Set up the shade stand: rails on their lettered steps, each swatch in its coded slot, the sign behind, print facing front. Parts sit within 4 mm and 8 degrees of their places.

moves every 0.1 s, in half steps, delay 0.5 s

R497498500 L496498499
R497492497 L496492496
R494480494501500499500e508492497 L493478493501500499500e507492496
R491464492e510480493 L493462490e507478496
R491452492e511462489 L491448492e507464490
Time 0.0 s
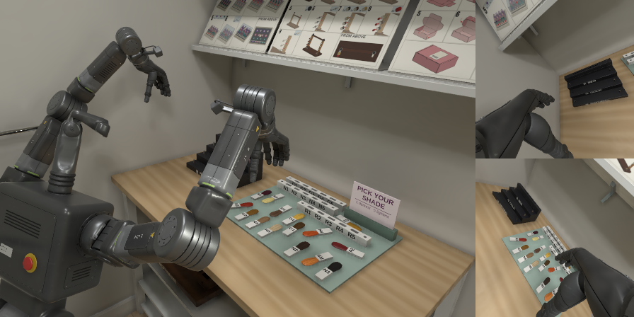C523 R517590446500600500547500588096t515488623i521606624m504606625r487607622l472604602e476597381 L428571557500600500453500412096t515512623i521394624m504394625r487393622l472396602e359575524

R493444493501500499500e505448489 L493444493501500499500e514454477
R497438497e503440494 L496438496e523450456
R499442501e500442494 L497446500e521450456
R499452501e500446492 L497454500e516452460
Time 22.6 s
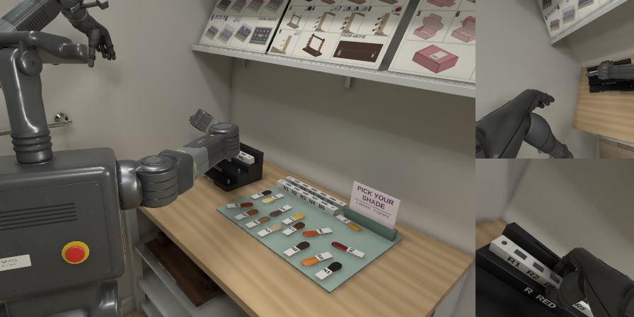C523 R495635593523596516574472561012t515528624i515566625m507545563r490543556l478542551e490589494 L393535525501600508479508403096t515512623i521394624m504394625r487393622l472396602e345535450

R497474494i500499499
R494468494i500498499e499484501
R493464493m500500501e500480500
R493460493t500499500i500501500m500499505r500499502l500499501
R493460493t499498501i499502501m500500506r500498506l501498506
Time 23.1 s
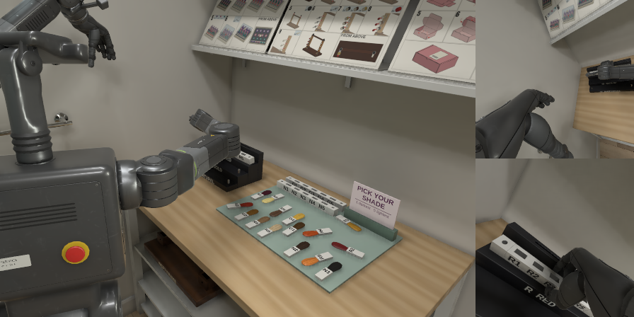C523 R495635593523596516574472561015t516526624i516569625m507545563r490543556l478542551e491589494 L393536525501600508479508403096t515512623i521394624m504394625r487393622l472396602e345535450

R496472493m500500506r500498504l501499504
Rm500500506r500499506l501498504
Rm500500502r500499505l501499503
Rm499500502
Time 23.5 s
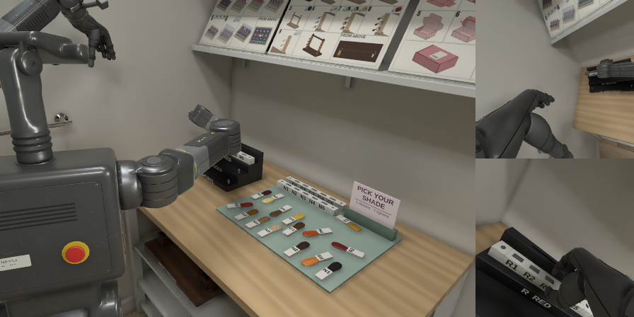C523 R494630592523596516574472561015t516526624i516568625m507545563r490543556l478542551e491586493 L393535525501600508479508403096t515512623i521394624m504394625r487393622l472396602e345535450

Rm499500502l500500502
R504492493m500500502r500500501
R513480484m500500502l500500501
R535476467499500501500
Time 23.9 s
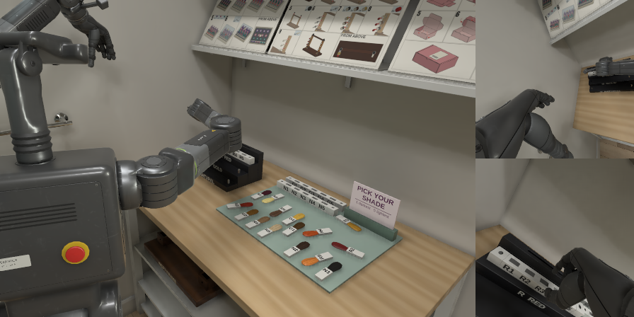C523 R493624591523596516574472561018t515524624i515570626m507544571r490541561l479540555e492584493 L393535525501600508479508403096t515512623i521394624m504394625r487393622l472396602e345535450

R559482445
R584490425499500504500t500498500i500502500
R596496412497502506500
R605496407496502507500e589504411
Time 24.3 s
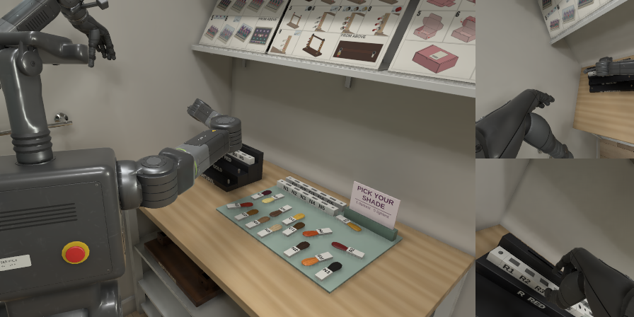C523 R493624591523596516574472561018t515524625i515570626m506544573r490540565l479539558e492584493 L393536525501600508479508403096t515512623i521394624m504394625r487393622l472396602e345535450

R605496407e582502404
R605496407496500504500
R605500404494500506500
R605502407494502509500
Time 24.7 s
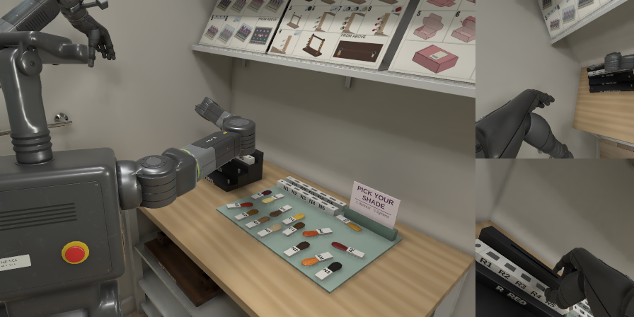C523 R504621582522596516574473561018t515524625i515570626m506544574r490540566l479539559e504583485 L393535525501600508479508403096t515512623i521394624m504394625r487393622l472396602e345535450

R605508407496502507500
R603518408497500506500
R599532410497500506500
R591552418497502506500
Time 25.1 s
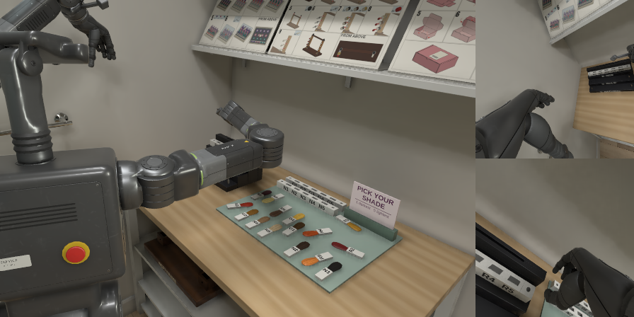C523 R525621564519597513576477561021t515522625i515572626m506544574r490540566l479539559e521584466 L393536525501600508479508403096t515512623i521394624m504394625r487393622l472396602e345535450

R575570431496502504500
R563580447e509512456
R548574463497500503500
R531560480
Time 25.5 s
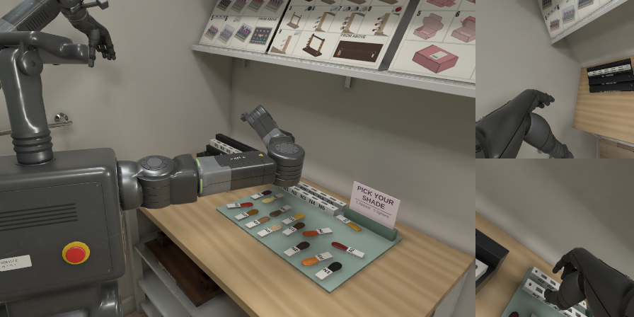C523 R546624546514598510577483562021t515522625i515572626m506544574r490540566l479539559e531588447 L393535525501600508479508403096t515512623i521394624m504394625r487393622l472396602e345535450

R518542493
R508524500
hold
hold
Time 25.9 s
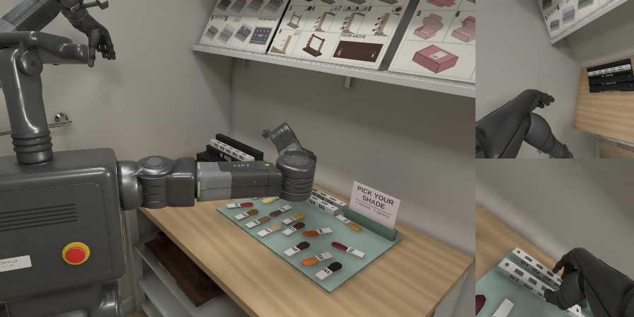C523 R563637532511599508578487561021t515522625i515572626m506544574r490540566l479539559e534590433 L393535525501600508479508403096t515512623i521394624m504394625r487393622l472396602e345535450

hold
hold
hold
R497496503
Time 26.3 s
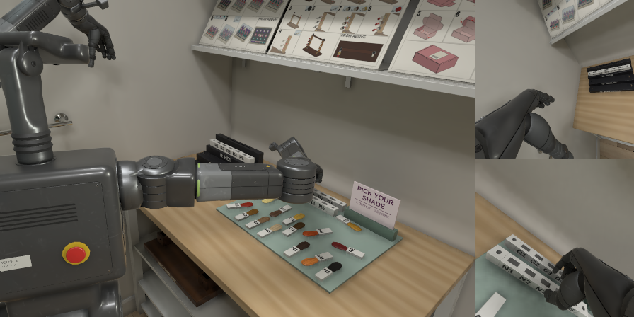C523 R568647530510599507578488562021t515522625i515572626m506544574r490540566l479539559e534591432 L393535525501600508479508403096t515512623i521394624m504394625r487393622l472396602e345535450

R496498504
R496498501
hold
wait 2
R499508499
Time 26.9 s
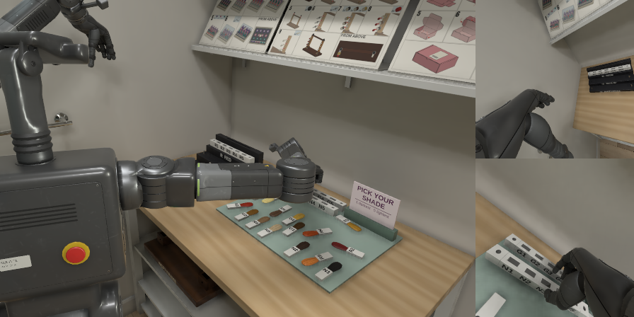C523 R568647530510599507578488561021t515522625i515572626m506544574r490540566l479539559e534590433 L393535525501600508479508403096t515512623i521394624m504394625r487393622l472396602e345535450

R500520497
R500524497
R499518499
R499514499
R499510499
